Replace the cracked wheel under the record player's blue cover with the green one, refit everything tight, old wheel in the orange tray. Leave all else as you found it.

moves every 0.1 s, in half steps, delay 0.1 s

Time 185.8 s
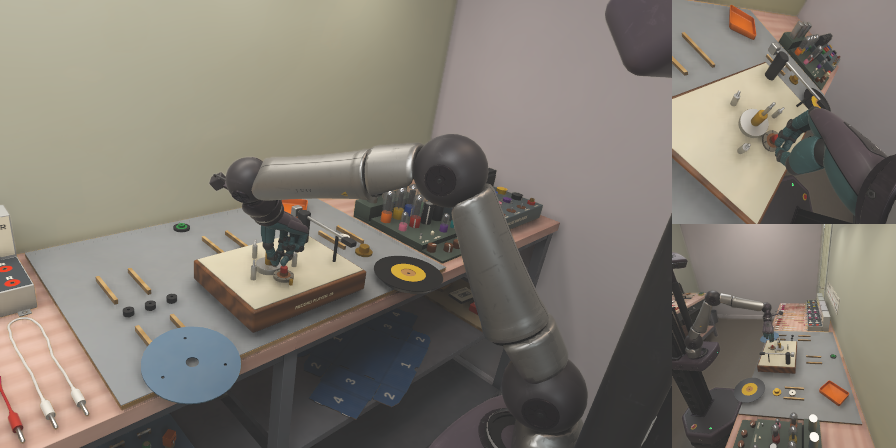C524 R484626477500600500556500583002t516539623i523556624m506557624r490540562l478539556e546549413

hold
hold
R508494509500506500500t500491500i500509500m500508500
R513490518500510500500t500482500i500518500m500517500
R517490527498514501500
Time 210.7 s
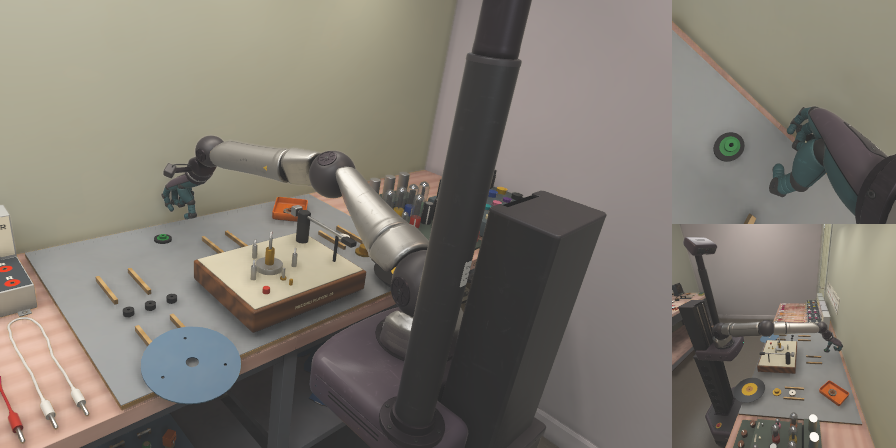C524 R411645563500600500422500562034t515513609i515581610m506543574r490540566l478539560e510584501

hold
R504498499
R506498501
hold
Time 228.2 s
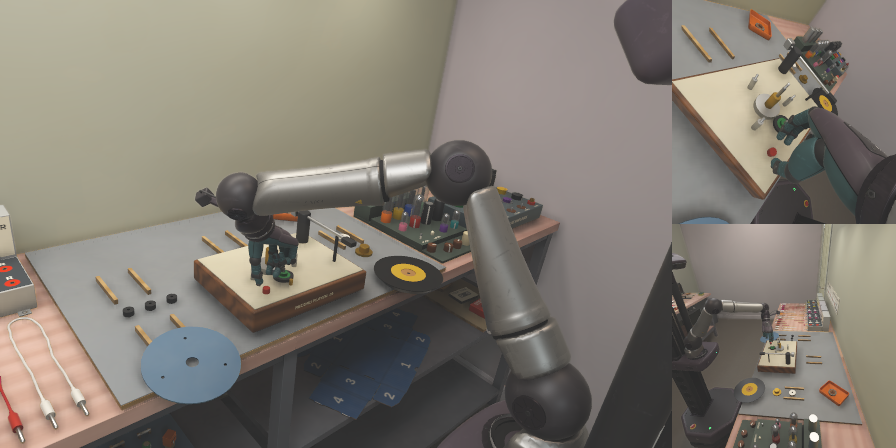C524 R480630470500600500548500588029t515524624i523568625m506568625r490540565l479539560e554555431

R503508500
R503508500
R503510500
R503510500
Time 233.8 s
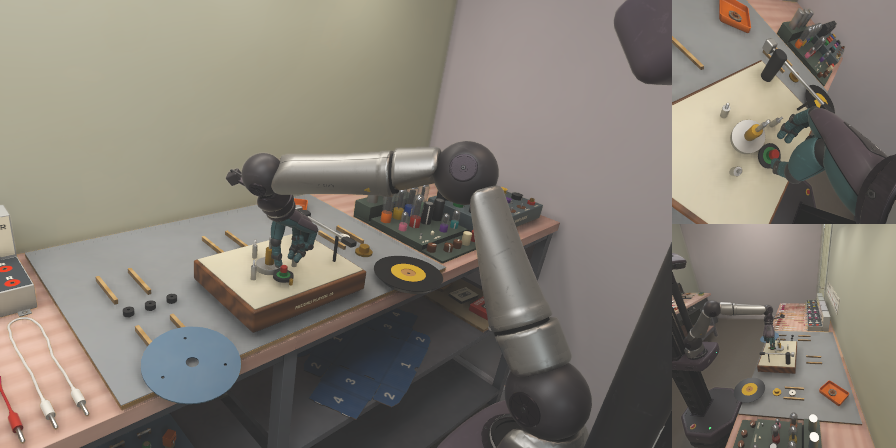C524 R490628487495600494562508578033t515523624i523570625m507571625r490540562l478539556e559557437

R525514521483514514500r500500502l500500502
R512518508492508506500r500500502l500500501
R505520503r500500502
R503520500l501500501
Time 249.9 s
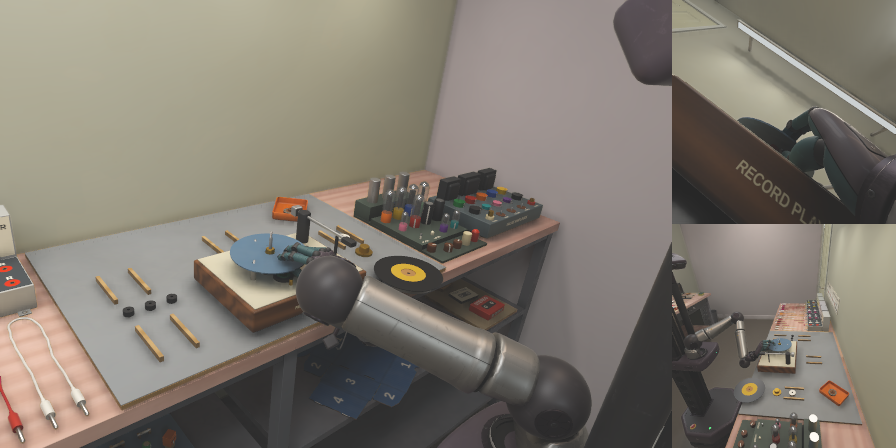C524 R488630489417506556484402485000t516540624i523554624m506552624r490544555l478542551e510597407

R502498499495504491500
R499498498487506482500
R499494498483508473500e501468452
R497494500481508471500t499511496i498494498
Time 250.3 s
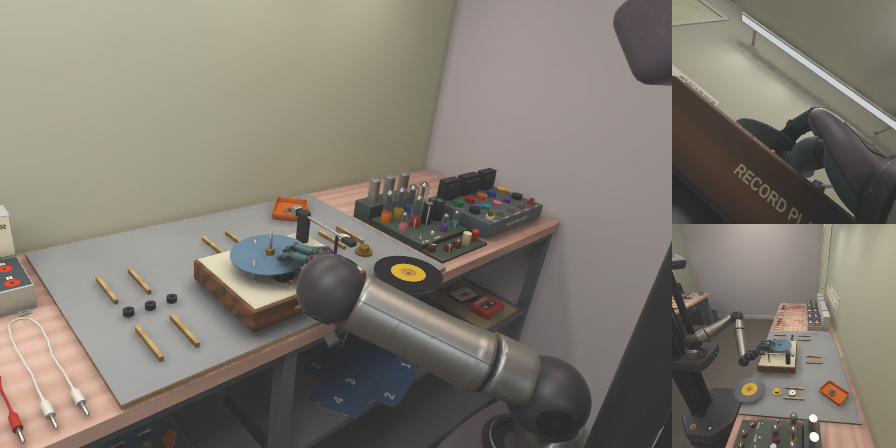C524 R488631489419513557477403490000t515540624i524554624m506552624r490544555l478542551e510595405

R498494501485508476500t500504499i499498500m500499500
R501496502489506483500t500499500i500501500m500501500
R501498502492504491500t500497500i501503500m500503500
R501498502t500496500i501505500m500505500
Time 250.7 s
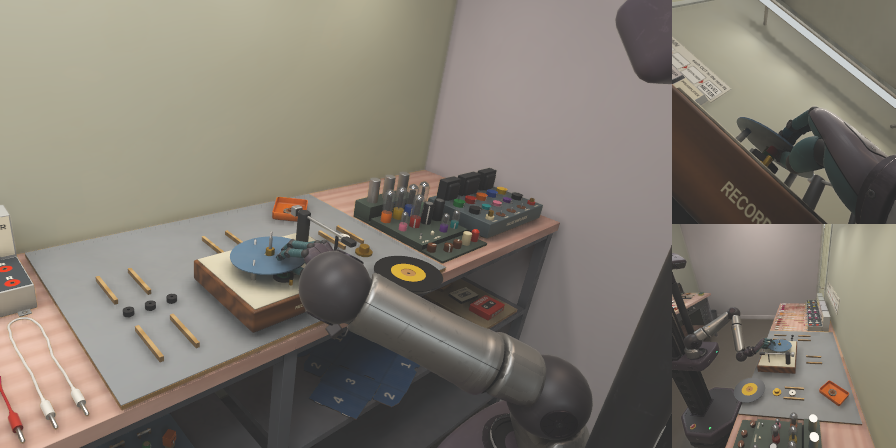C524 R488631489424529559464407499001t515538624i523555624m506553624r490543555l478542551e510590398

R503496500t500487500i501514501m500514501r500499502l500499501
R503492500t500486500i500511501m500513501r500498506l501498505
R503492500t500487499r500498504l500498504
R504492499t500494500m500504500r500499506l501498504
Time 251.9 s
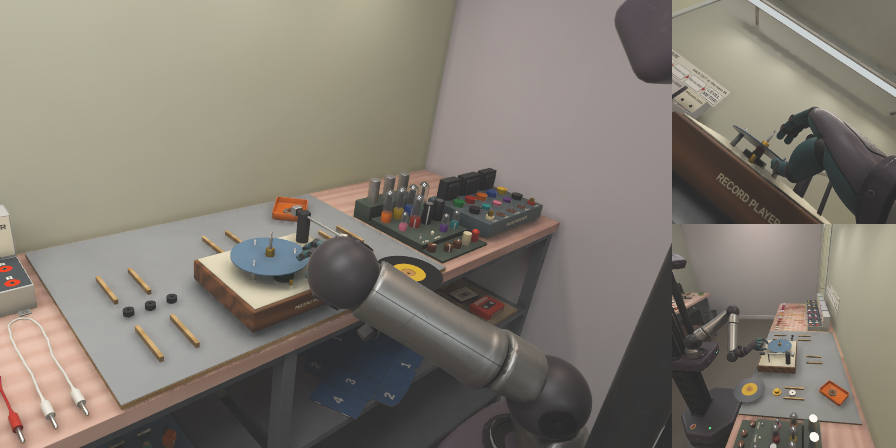C524 R501629481421533552466406507032t515523625i524570625m506570625r490540566l478539560e513585400

R466450453474550491500
R459446451471560487500e635360306
R454450455468562487500e657380322
R448454457466562484500e644428335
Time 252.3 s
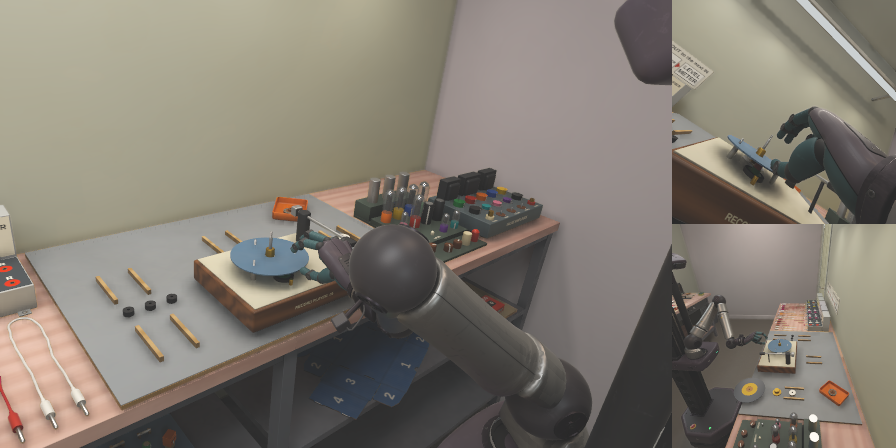C524 R497621474440544567467410530033t515522624i524571625m506571625r490540566l478539560e524568375

R437464462462552482500e600486354
R422474466458538481500
R411480475458528481500
R392486483455518480500
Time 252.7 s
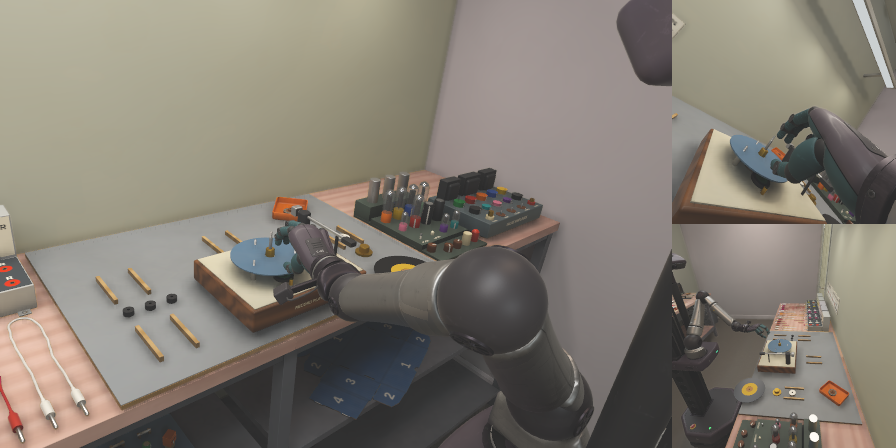C524 R487616469466564569471423558033t515522624i524571625m506571625r490540566l478539560e544560350

R366494489451508479500
R347504495444500477500
R342512504439498473500
R349522509439492470500
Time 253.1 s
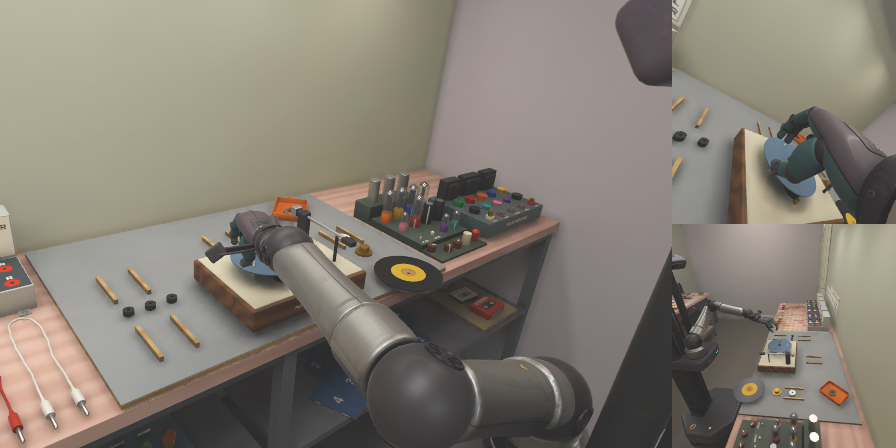C524 R464616467479585548466448578033t515522624i524571625m506571625r490540566l478539560e530583341

R358534511446480470500
R374548511456462472500
R397558511468444477500
R414564509476434484500
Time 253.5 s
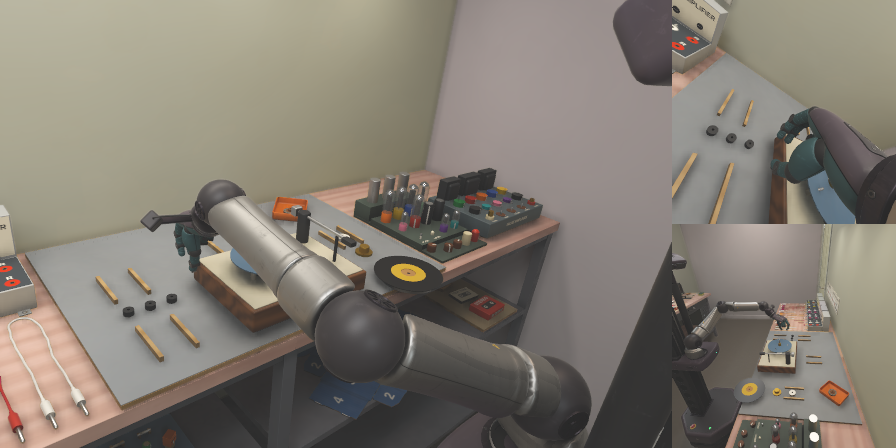C524 R440624467493598518448481583033t515522624i524571625m506571625r490540566l478539560e517584364

R425566508481428487500e489486624
R431566508483428488500e487508625
R437562509487432490500
R451550507489446493500
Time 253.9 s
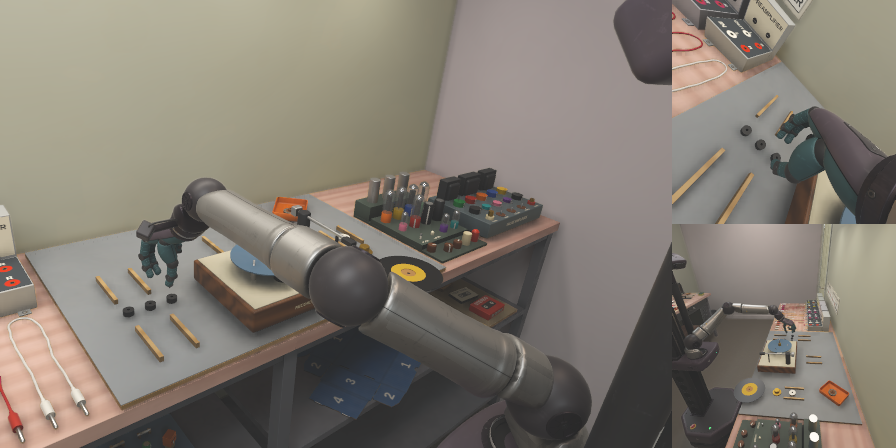C524 R427636468498600504418496557033t515522624i524571625m506571625r490540566l478539560e514581386

R471528503493468498500
hold
R500498500498496501500
hold
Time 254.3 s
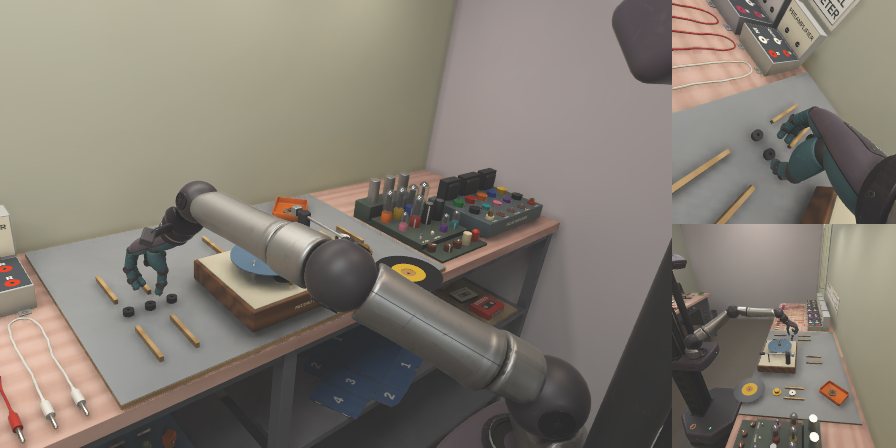C524 R422642468500600500409500540033t515522624i524571625m506571625r490540566l478539560e512585399

hold
hold
hold
R504514502t500499500i500501500m500501500
R504532505
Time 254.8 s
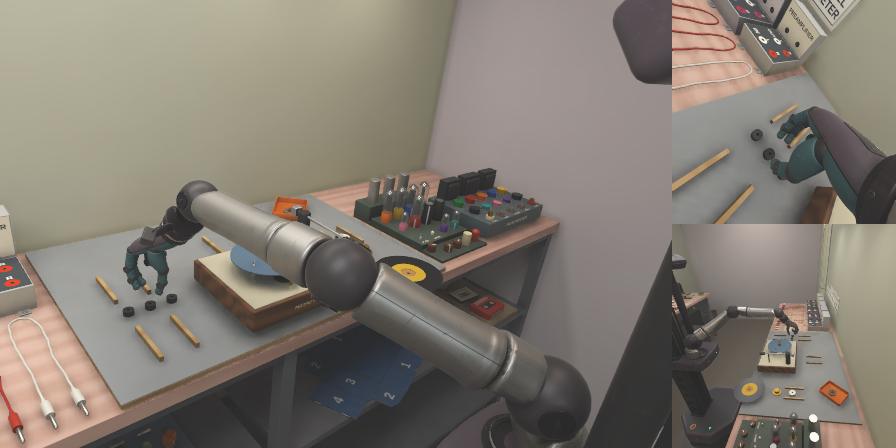C524 R422642468500600500408500540034t515522624i524571625m506571625r490540566l478539560e513585399

R504542505
R504540502
R503534500501502502500
R503528500t500506500i500494500m500494500
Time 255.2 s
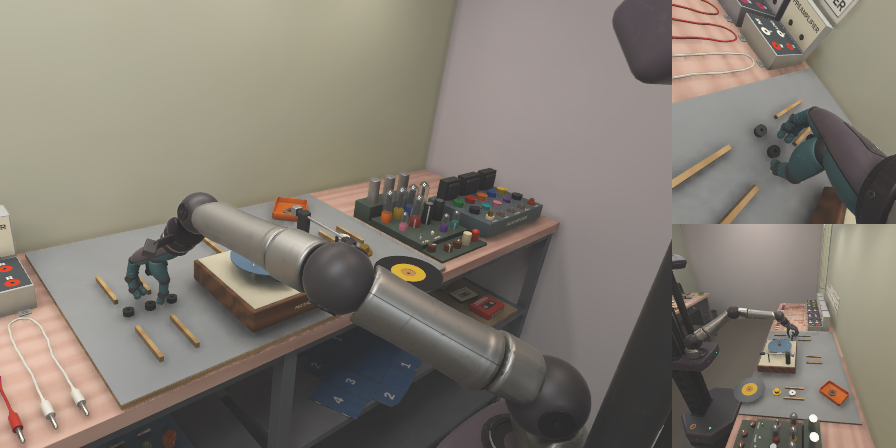C524 R422648469500600500408500540035t515522624i524572625m506572625r490540566l478539560e512587400

R503520500t500512500i500488500m500488500
R503510500500498500500t500512500i500488500m500488500
Rt500503499i500498499m500499499
Rt501506498i499497499m500499499r500500499l501501499
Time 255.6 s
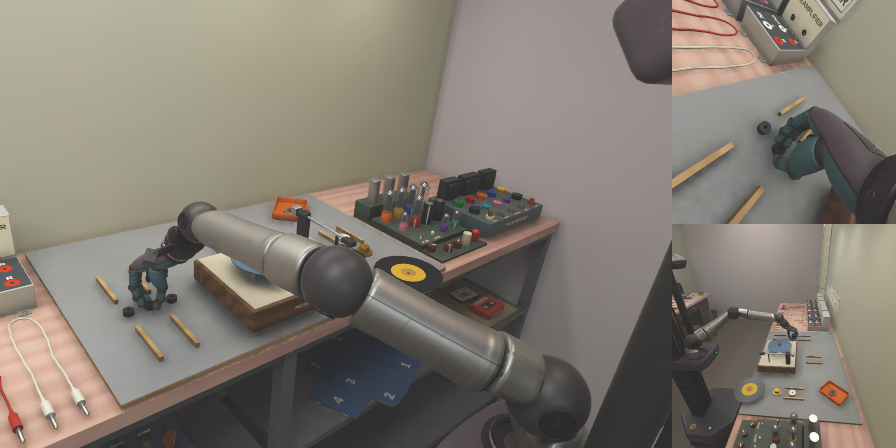C524 R422652469500600501409500541016t514530625i524562626m506561625r490540566l478539560e511588399

Rt502511496i498495498m500497498r500500497l501500497
Rt502512496i499493498m499495498l501500497
Rt502512496i499492497m499495498r500500497l501500497
Rt501507498i499494498m500497499r500500497l501500497
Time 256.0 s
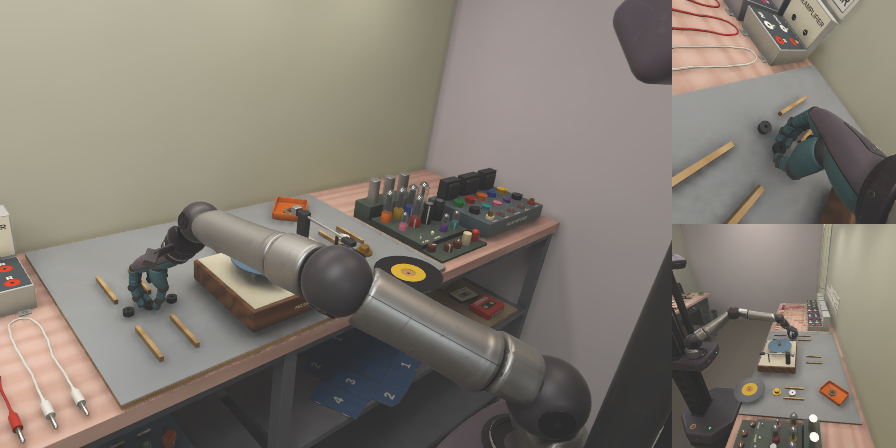C524 R422652469500600500408500540014t515533623i524563625m506561624r490540563l479539557e511588400

Rt501506499r500500497
R502496499r500500497l500500498
R503484497r500500497l500500498
R504470499
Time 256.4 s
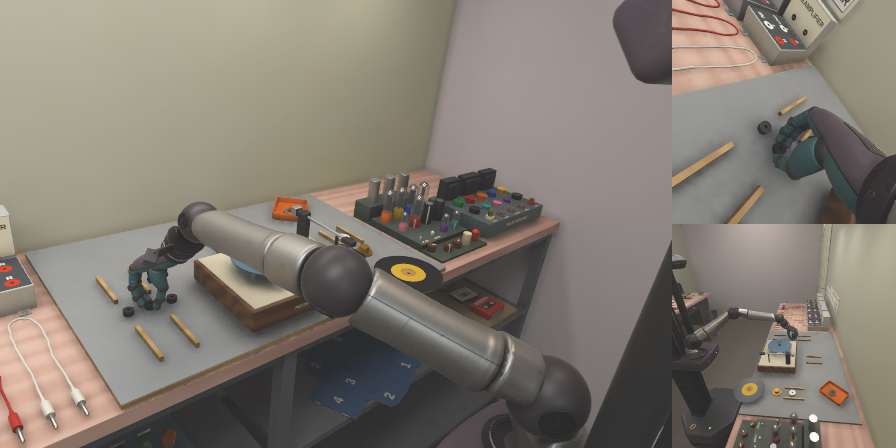C524 R422652469500600500408500540015t515532624i524562625m506561624r491540559l479539554e511588400

R507454502t501508498m500498500r499501498l500501498
R511440507e507486505
R516414513e512478508
R525388518m500498499r500501499l500501499e518468516
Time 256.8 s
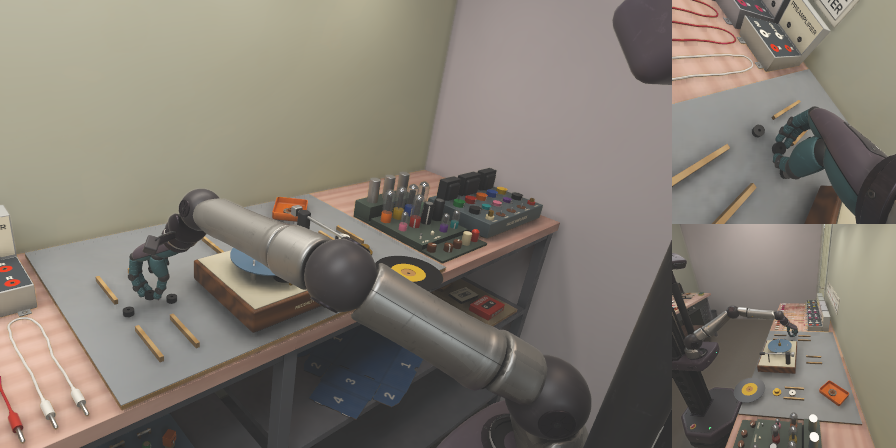C524 R423644470500600500408500540015t515532624i524563625m506561625r490541557l479540552e512586400

R541368531498492501500e530454532
R560368544500482500500
R585398564500460500500r500502499l500501500
R607436578500442500500
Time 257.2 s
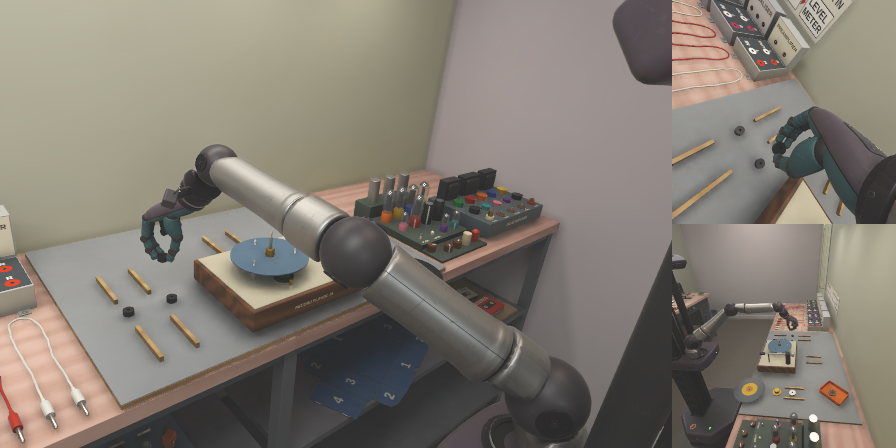C524 R430623475500600500406500534015t515532624i524563625m506561625r490542556l478541551e517579404

R621470589498428501500
R625488591498424501500t501510497i499493498m500497498e553502623
R625494591498422501500t501511497m500496498e552530634
R623498588500424500500t501512496
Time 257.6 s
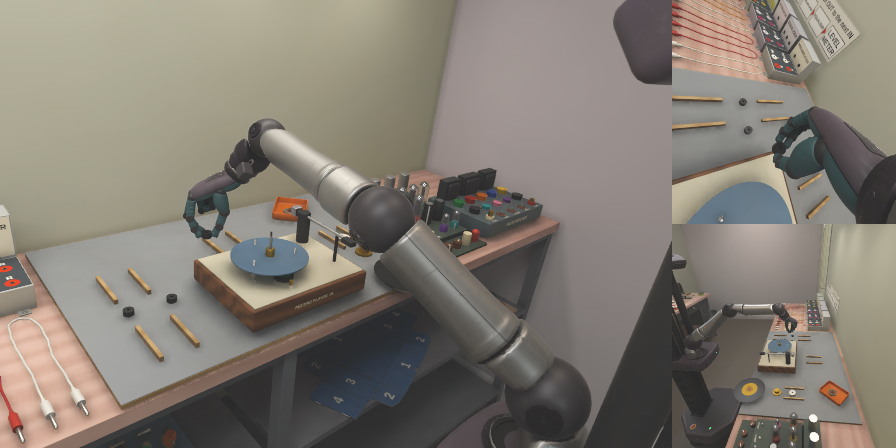C524 R449618490500600500400500494014t515532624i524562625m506561624r490543556l478542551e526573421

R611504580500430500500i499492498
R595510567500442500500t501512497
R567526543499462498500m500495498
R539536522499480498500
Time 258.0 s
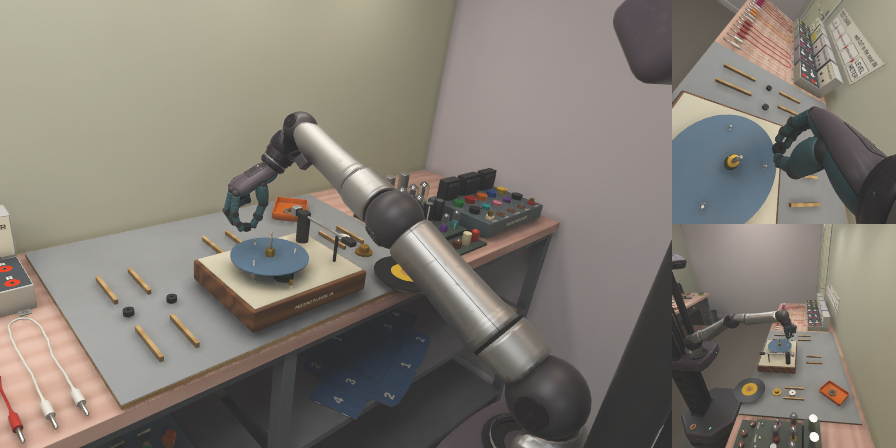C524 R467618504500600501410500456014t514532624i524562625m506561624r490543556l478542551e535582443

R517532504t502507498i498495498m500497499
hold
Rt502508498
Rm499498499
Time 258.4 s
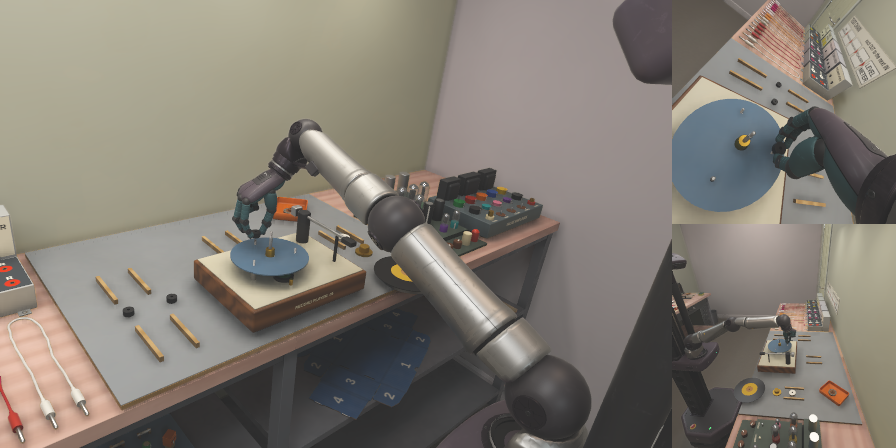C524 R470623505500600500413500451015t515532624i523562625m507560624r490543556l478542551e537586448

hold
hold
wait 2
R502498496
hold
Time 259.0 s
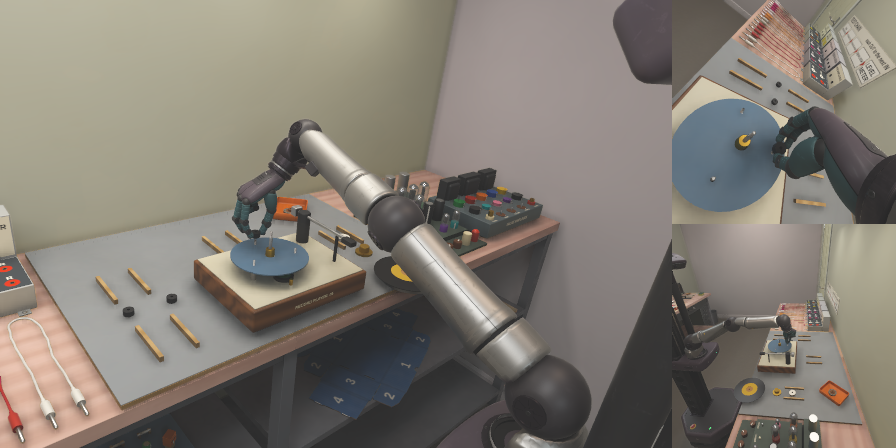C524 R470623505500600500413500451015t515532624i523563625m506560624r490543556l478542551e537586448

hold
hold
R503504500
R504508502
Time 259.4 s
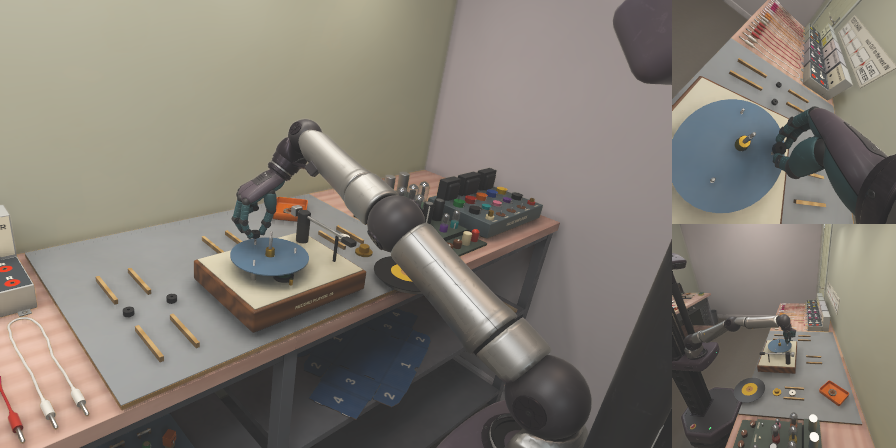C524 R470623505500600500413500452015t515532624i523563625m506560624r490543556l478542551e537586448

R505510503
R504510502
R503508500t500508498
R502510499
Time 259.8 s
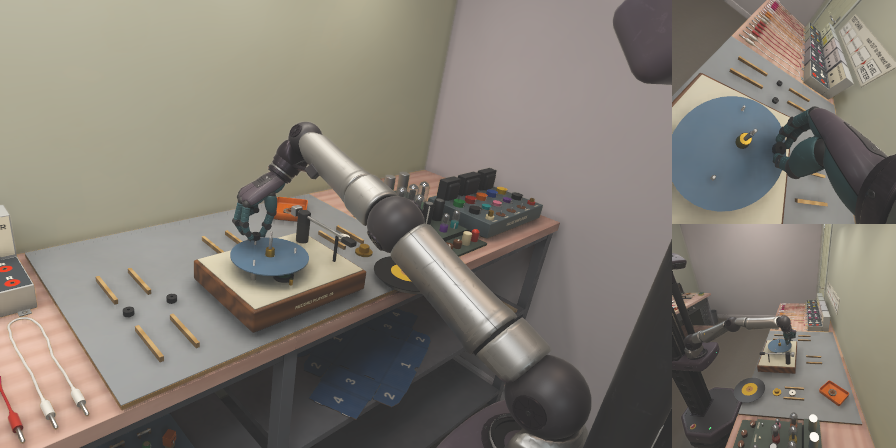C524 R470625506500600500413500452015t515532624i523563625m506560624r490543556l478542551e537586448

R502512499
R502514499
R504510499
hold
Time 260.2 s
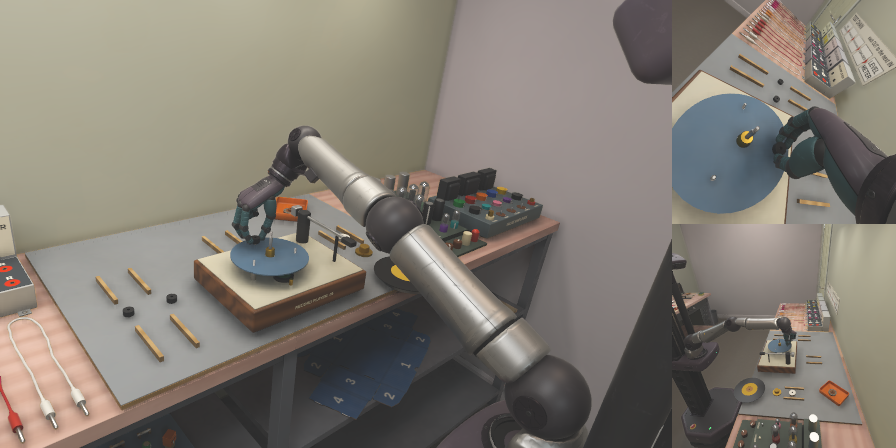C524 R470627506500600500413500452015t514532624i523562625m506560624r490543556l478542551e537586447

hold
hold
R502500499500522500500t502510497i500493499m500497499
R500500497498546501500t502512497m500496499e476444434
R501500494500564500500i499492498
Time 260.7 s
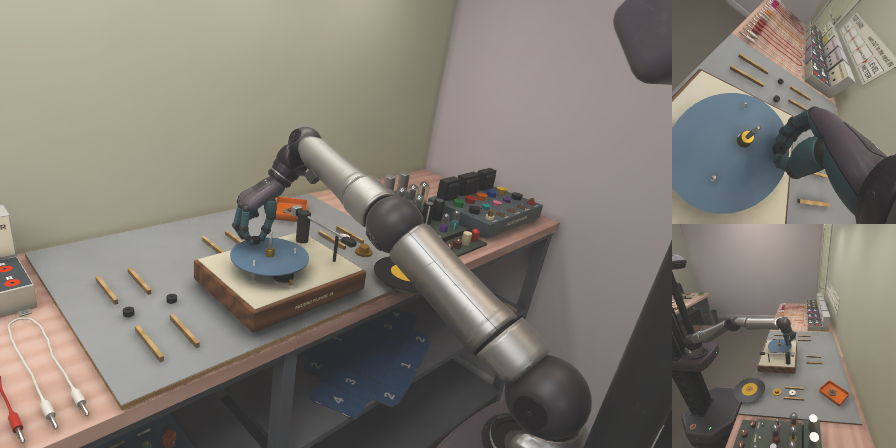C524 R470628506500600500412500453014t514532624i524562625m506560624r490543556l478542551e536585446

R501500494501566502500t502509497i499495498m500497499
R502500496501550502500t502504499i499499499m500499499
R503500497501530502500t502500500i500503501m500502500
R503500497500514500500t502498500i500505501m500504500
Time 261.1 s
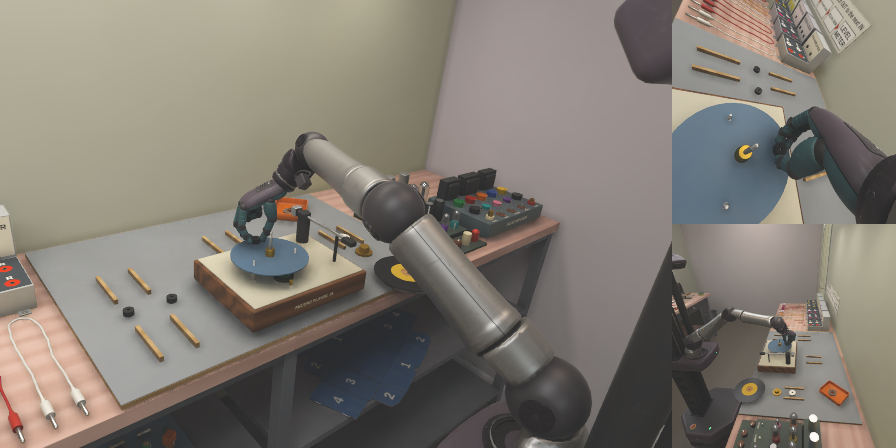C524 R470627506500600500401500487014t511531624i524561625m506560624r490543556l478542551e532574432

R502498493t502497500i500505500m500504500
R504498473500498500500
R509498458500494500500t501498500
R524498470t501499500i500501500r500499501l500500501
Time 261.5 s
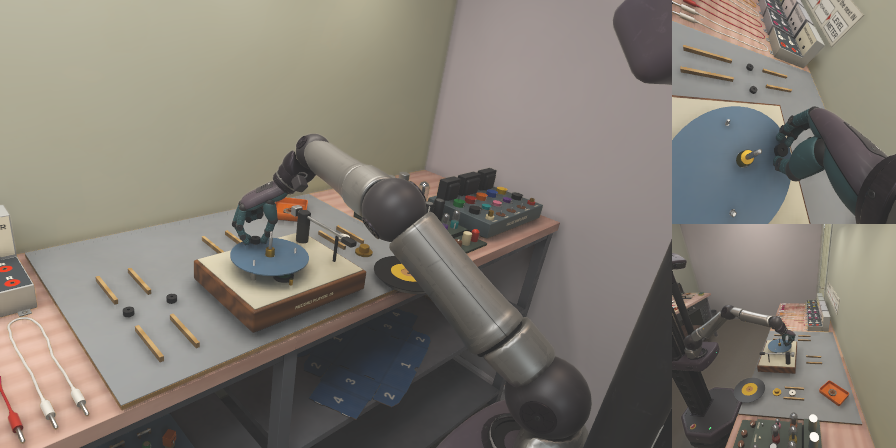C524 R470628504500600500400500493022t513528624i524566625m506564624r490543556l478542551e532572429

R537498500m500501500r500498502l500498502
R531498555t501499500m500502501r500497504l501498503
R510498590r500499506l500499502
R477502579r500501504l500500502
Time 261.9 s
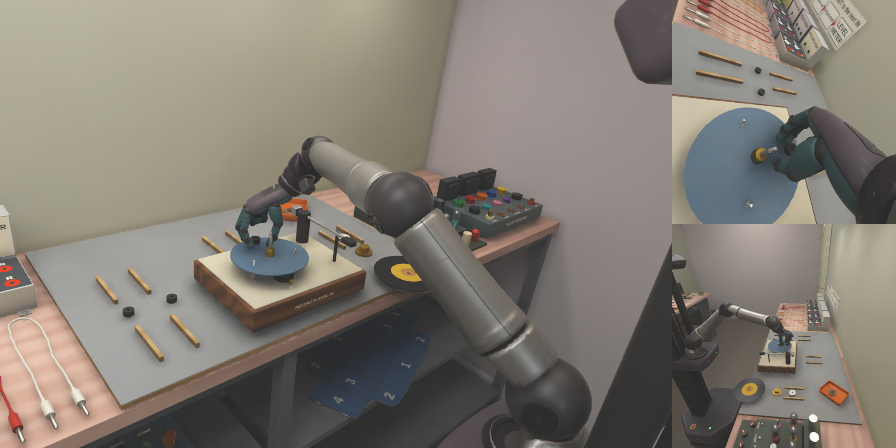C524 R473627502499600500401499490027t514527624i524567625m507572626r490541558l478540553e533569427

R451504535m500492498r500500502
R451500479i498494499m500498499r500500501l501500502e478520492
R467496442m501500500r500500502
R496496420m500501501r500500502l500500503
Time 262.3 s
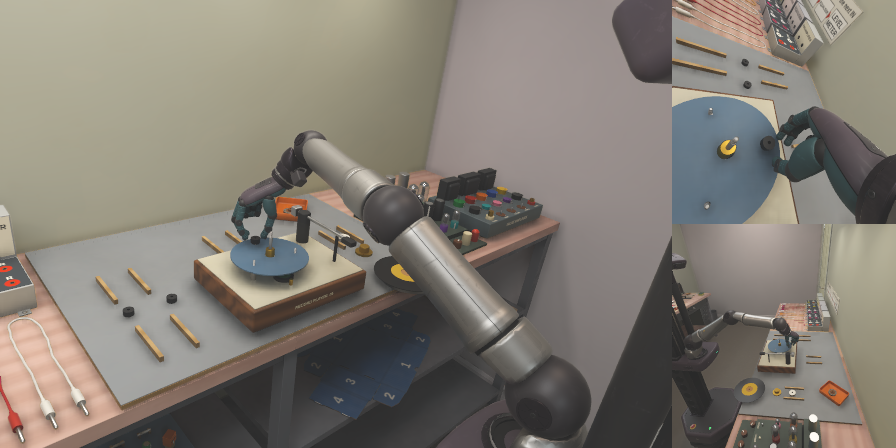C524 R467628511500600499400500490025t514527624i524567625m506566624r490541562l478540555e533578438

R515496415m500501501r500500502l500500502
R539498447t510505501l500500502
R559498502t509508500i500501500
R553500573t502502500r500499501
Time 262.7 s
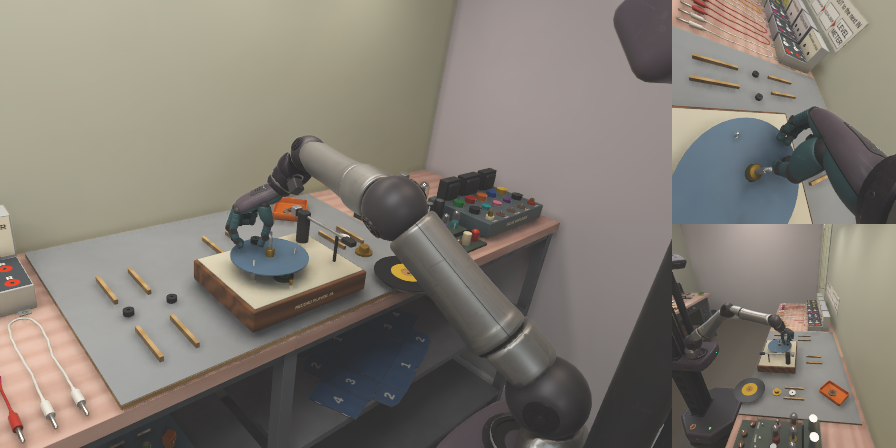C524 R468627498499600500400499490027t514525624i523567625m506567625r490541565l478540558e531569424

R523500603e514566598
R477502579l500499501e501578588
R451504535t499499500i499496500m499493498e493562550
R450500477i499494499m500499499l501499501e482518494
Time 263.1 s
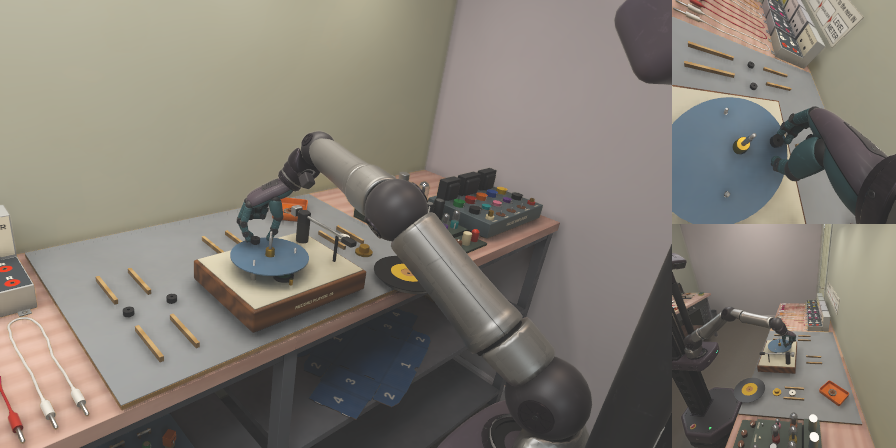C524 R472628510500600500400500490028t516527624i524572626m506568626r490540566l478540559e534576436

R470496442i500498500
R496496420m500501500
R515496415i500501500
R539498447t509505500
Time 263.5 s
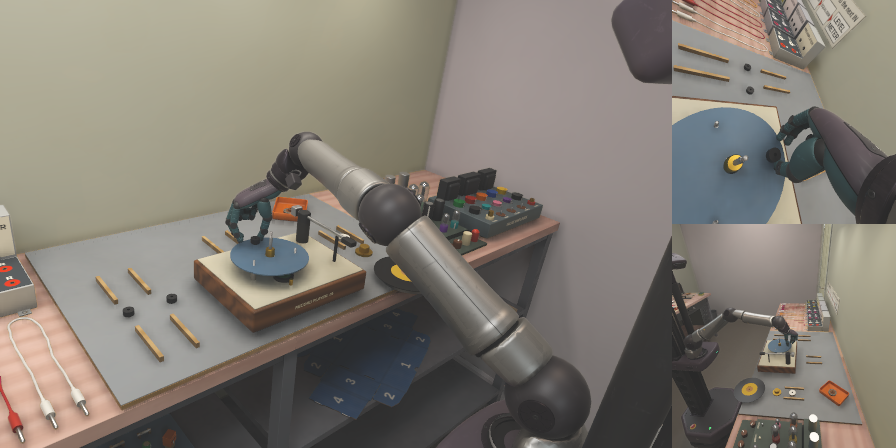C524 R466628506500600500400500491030t507522624i523567625m506567625r490540566l479539560e531575432

R559498502t507508499
R553500573t502502500e515528558
R522500601t499500500e513568596
R477502579
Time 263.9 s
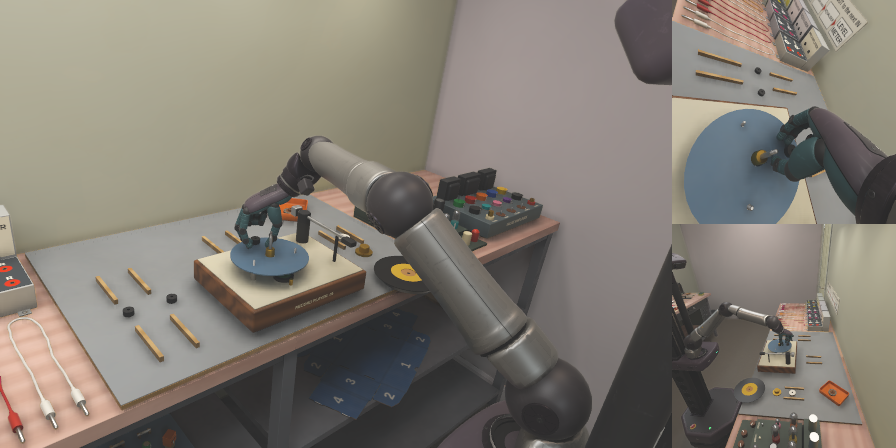C524 R473627502499600500400499490028t516527624i523568625m507571626r490540566l479539560e533569427

R450504534i499496499m500493498
R450500477i499494499m500498500
R468496443i500498500
R496496420
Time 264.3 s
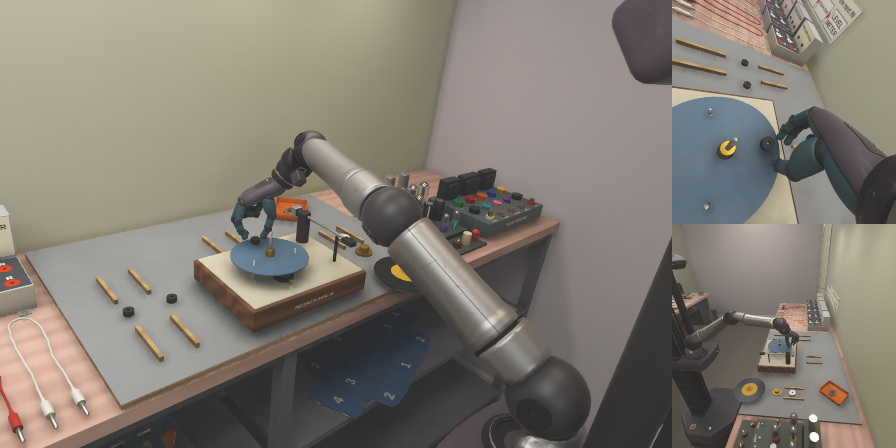C524 R467628511500600499400500490026t515526624i524568625m506567625r490540566l479539560e533579438

R515496415
R540498445t510505500i500501500e502450441
R559498502t509508500e511480491
R553500573t502502500e513528557
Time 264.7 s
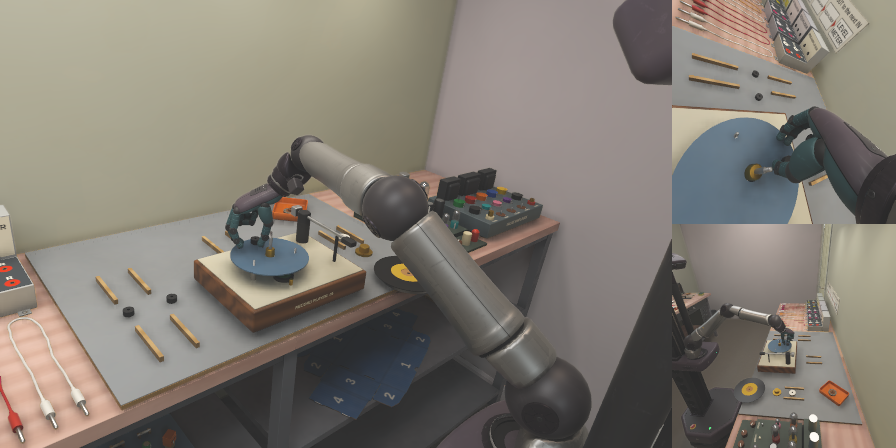C524 R468627498499600500400499490027t514525624i524567625m506567625r490540566l479539560e532569425

R522500604t499500500
R477502579
R453502534i499496500m499493498
R450498477i499494499m500499499
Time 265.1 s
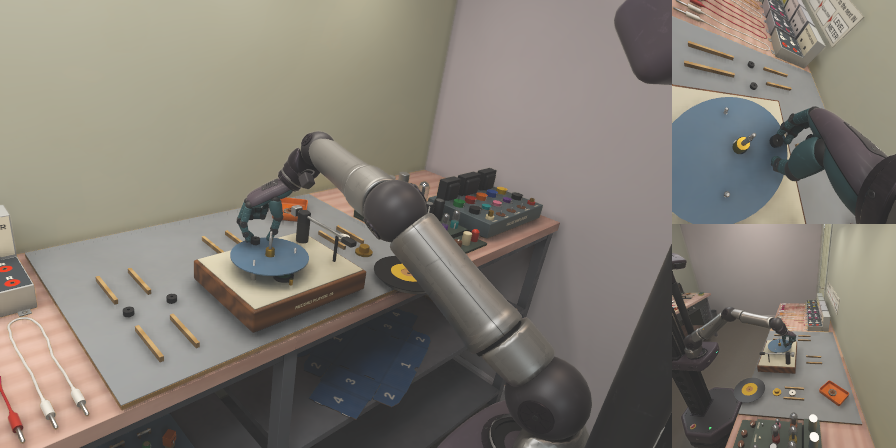C524 R472628511500600500400500490029t515527624i525572626m506568626r490540566l479539560e534576436

R470496442i500498500
R496496420m500501500
R515498415i500501500e490440410
R538498445t510504500
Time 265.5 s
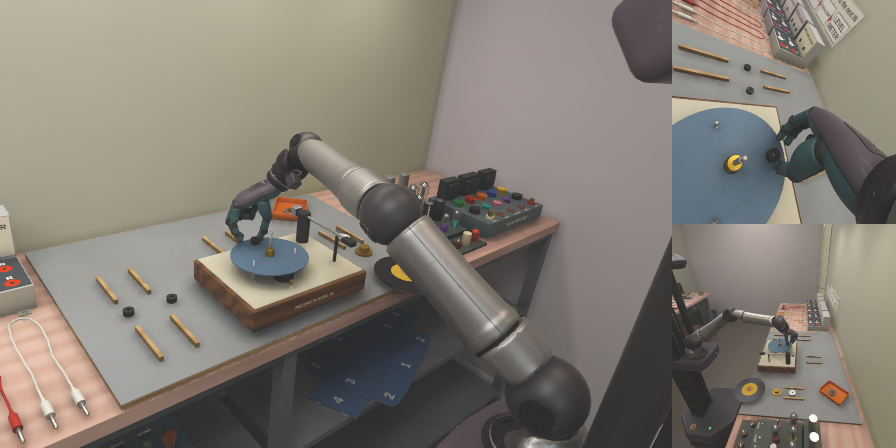C524 R466628506500600500400500491029t507522624i524567625m506567625r490540566l479539560e532574432

R557500502t508508500
R553500573t502502500
R523500603t499500500
R479500580
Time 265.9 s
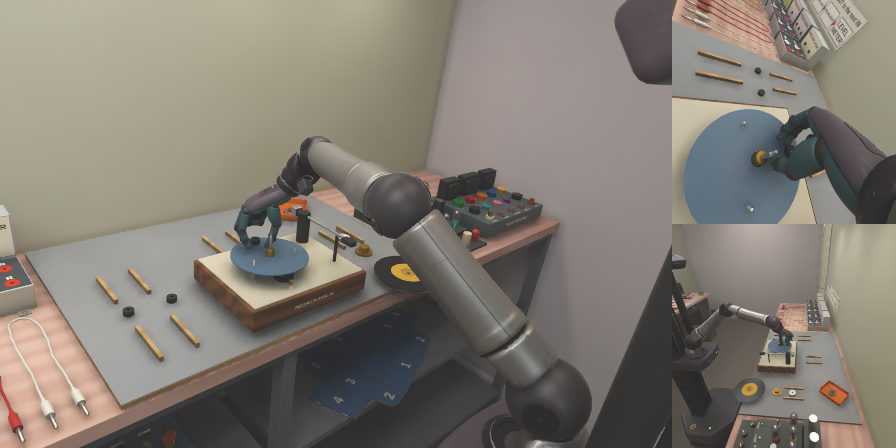C524 R473627502499600500400499490027t517527625i524568625m507571626r490540566l479539560e533569427

R451502535m500493499
R451500479i499494499m500498500
R468496440i500498500e476480450
R496496417m500501500e479448416
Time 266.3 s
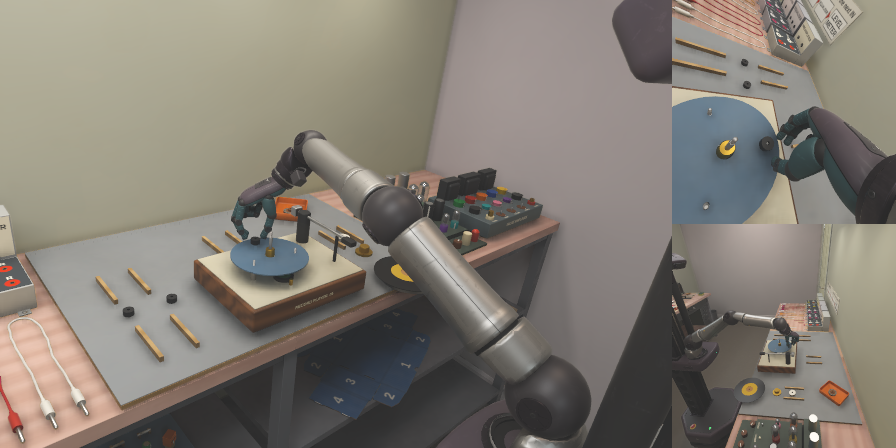C524 R467628511500600499400500490026t515526624i524568625m506566625r490540566l479539560e533579438

R513496413m500499500e490440410
R539498447t509510499i500498499m500497499l500500499e504450442
R559498502t506517497i499496499m500495498r500500497l500500498e516478494
R554500574t502516496i499494498m500494498l501500497e519524560
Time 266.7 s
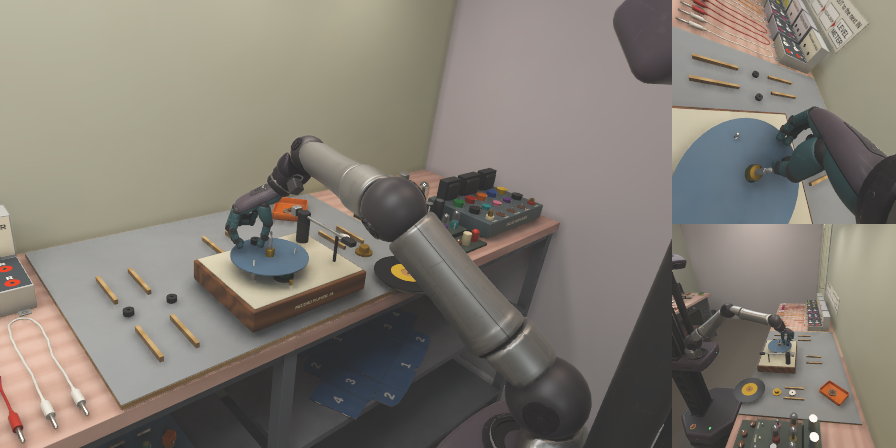C524 R468627498499600500400499490025t514526624i524566625m506566625r490540566l479539559e531569424

R523500603t500496501i500502501m500502501r500500501l500500501e518564600
R480502582t500497501i500502501m499496499r500501502l500500501e505574590
R455504540t500502500i499495499m498489497r500501499l500501499
R452500480t501510497i498488497m499493497r500500497l501500497
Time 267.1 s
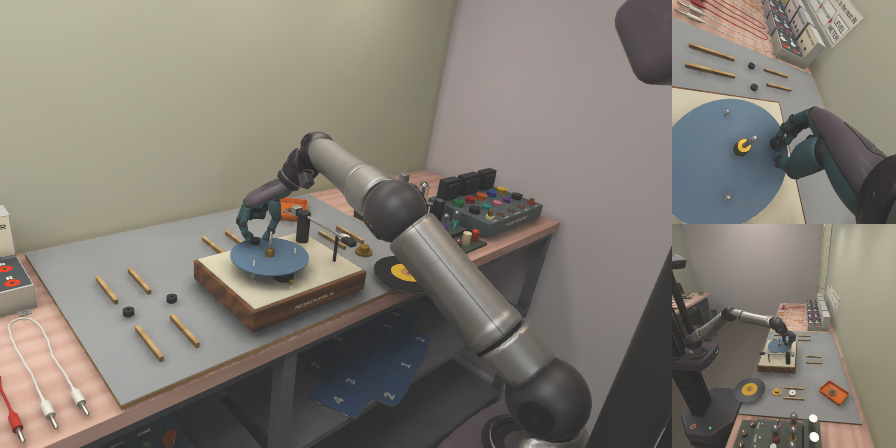C524 R472627510500600500401500490022t515532623i525572626m507566625r490540565l479539559e533576436

R467496442t500495501i501500500m500502501r500500501l500500501
R495496419t499491502i501503501l500500502
R509498414t503488503i501506501m501506502l500500502
R522500458t513489503l500500501
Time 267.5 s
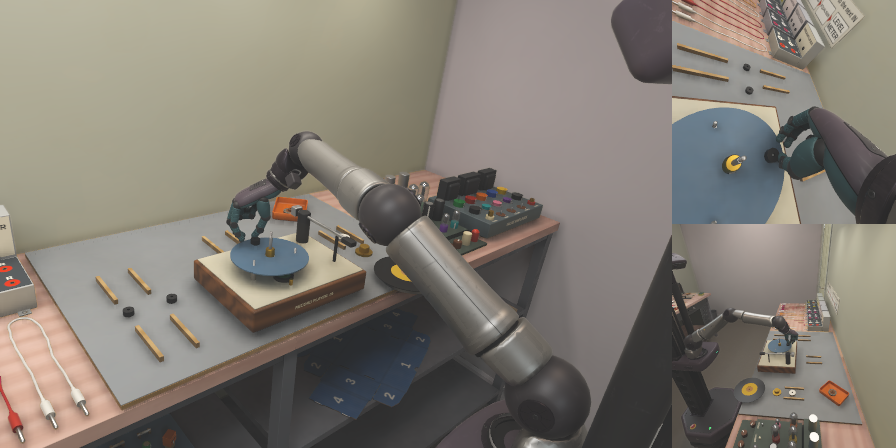C524 R466628506500600500400500491015t504534622i524564625m506564625r491540565l479539558e531575432

R526502509t520494504m500502500e503508516
R519506544t514502501e503530541
Rt502503500
R507500512t499503499
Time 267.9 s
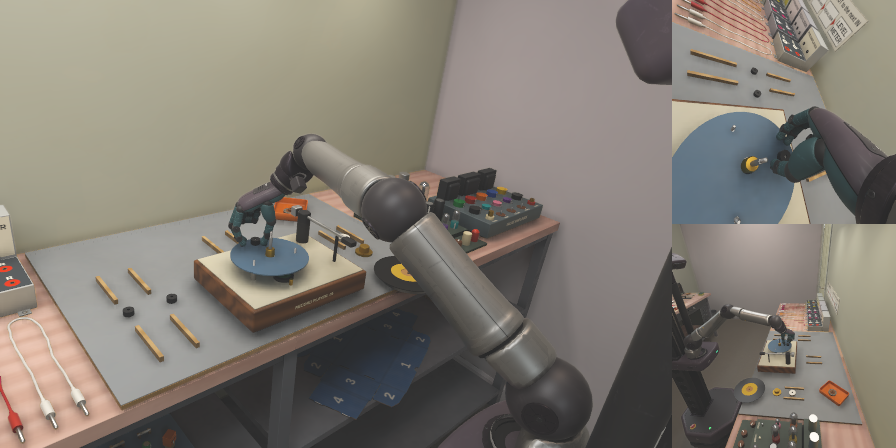C524 R469628503500600500400500490030t516523625i524567625m506567625r490540566l479539559e532572429

hold
Rt498501500
hold
hold
R503498500
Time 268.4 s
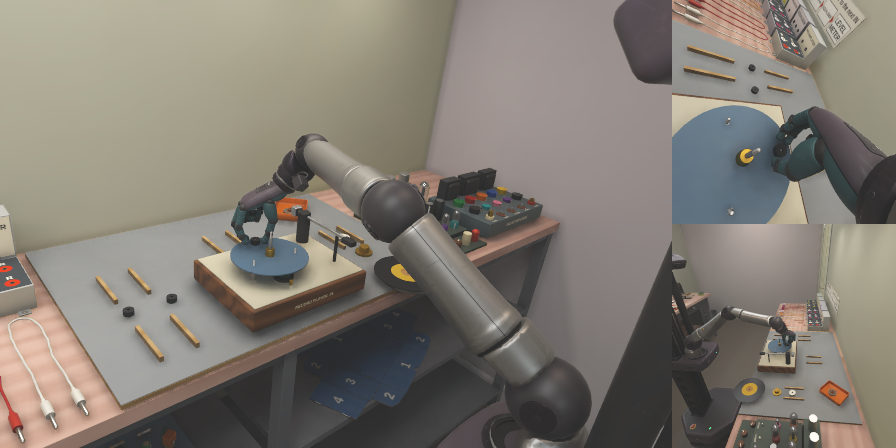C524 R470628505500600500400500491027t515526625i524568625m506567625r490540566l479539559e532573431

hold
R504498502
hold
R503498500
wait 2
R504498476
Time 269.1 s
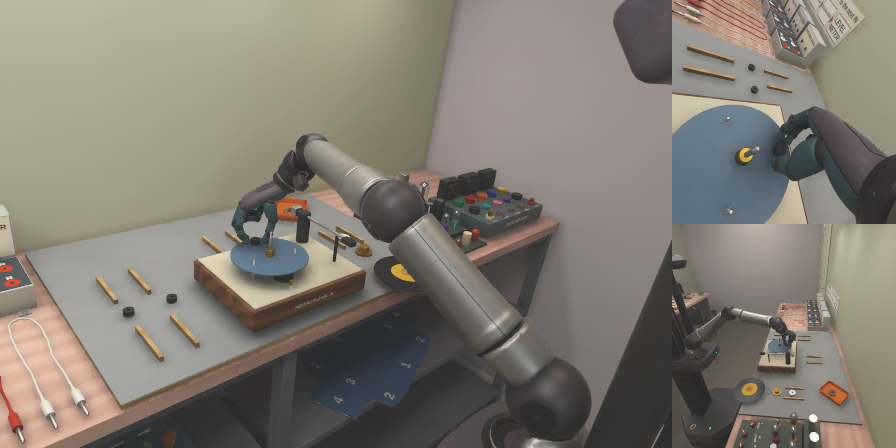C524 R470628506500600500400500491026t515526625i524568625m506567625r490540566l479539559e532573431

R509498458
R524496467
R538498499
R532498554
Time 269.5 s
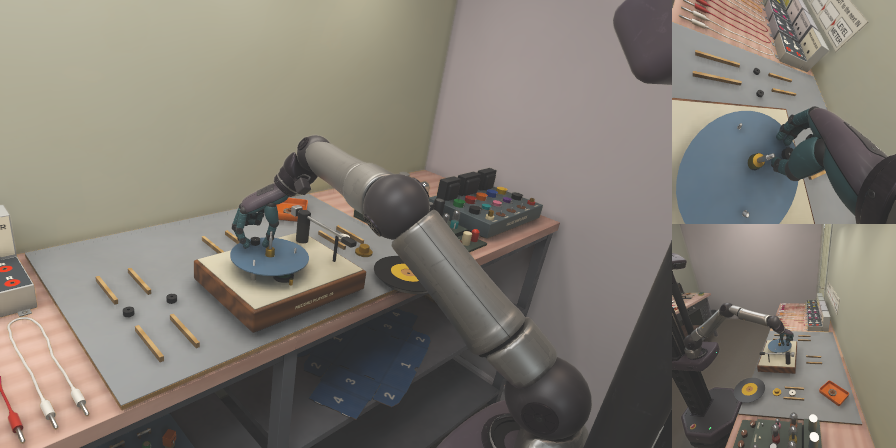C524 R471628501500600500400500490026t515526625i524568625m506567625r490540566l479539559e532569426

R509500589
R476502577m499493498
R451504535m499492498
R451500479i498494500m500498500e479520494
